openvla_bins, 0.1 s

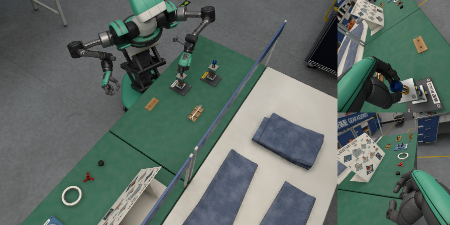R -308 -116 1625, 59 74 33, -60 67 -43, 7, tips 17 32 106, 18 63 108, 7 43 74, -10 40 66, -21 39 59. L 88 -282 1843, -2 54 84, 36 -78 51, 19, tips 14 -28 124, 23 -62 125, 7 -62 125, -10 -42 57, -22 -42 51. Base. Camera 1574, 2 -55 -84

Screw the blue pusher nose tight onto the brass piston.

128 128 128 128 128 128 18 128 128 128 128 128 128 128 128 128 128 128 128 128 128 128 128 128 128 127 147 159 12 128 128 128 128 128 128 128 128 128 128 128 128 128 128 128 128 128 128
